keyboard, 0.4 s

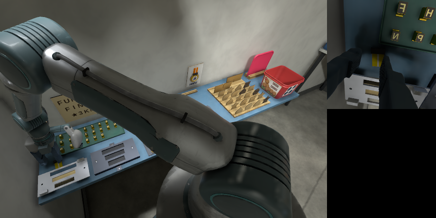R -455 697 356, -3 99 -10, 95 6 30, 39. Base. Camera 733, 0 73 68, 100 0 0

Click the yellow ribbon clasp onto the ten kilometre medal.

> d4 f2 w1 i7 q13 l5
